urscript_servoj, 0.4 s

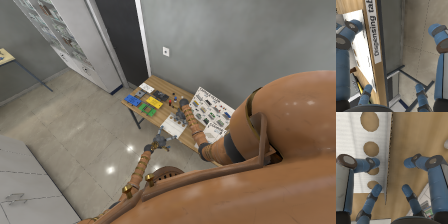R joints 70 9 -61 85 3 -87 92, 562 -410 834, 3 -8 -100, -20 -98 8, 80, tips 0 -50 179, 49 0 179, 0 50 179, -50 0 179. L joints -32 -5 -6 72 42 -26 -11, 473 -182 770, 37 -67 -64, -84 7 -54, 195, tips 0 110 179, 104 14 180, -10 -105 180, -110 0 179. Torso joints 621. Base. Head -25 57. Camera 98 -31 1853, 49 -23 -84, -42 -91 0
servoj([1.2244, 0.1571, -1.0687, 1.4875, 0.0583, -1.5150, 1.6136]) # right
rq_move(151) # right
set_thumb([0.000, -0.050, 0.179]) # right
set_index([0.049, 0.000, 0.179]) # right
set_middle([0.000, 0.050, 0.179]) # right
set_ring([-0.050, 0.000, 0.179]) # right
servoj([-0.5651, -0.0824, -0.1005, 1.2580, 0.7415, -0.4554, -0.1874]) # left
rq_move(0) # left
set_thumb([0.000, 0.110, 0.179]) # left
set_index([0.104, 0.014, 0.180]) # left
set_middle([-0.010, -0.105, 0.180]) # left
set_ring([-0.110, 0.000, 0.179]) # left
set_torso([0.621])
set_base([0.000, 0.000, 0.0000])
set_head([-0.4317, 0.9940])

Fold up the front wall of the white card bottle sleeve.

servoj([1.2180, 0.1690, -1.0645, 1.4763, 0.0685, -1.5107, 1.6143]) # right
rq_move(150) # right
set_index([0.049, 0.000, 0.178]) # right
set_middle([-0.001, 0.049, 0.179]) # right
servoj([-0.5712, -0.0567, -0.0977, 1.1783, 0.8247, -0.4157, -0.2754]) # left
set_index([0.109, 0.000, 0.178]) # left
set_middle([0.000, -0.109, 0.179]) # left
set_base([0.000, 0.000, -0.0004])
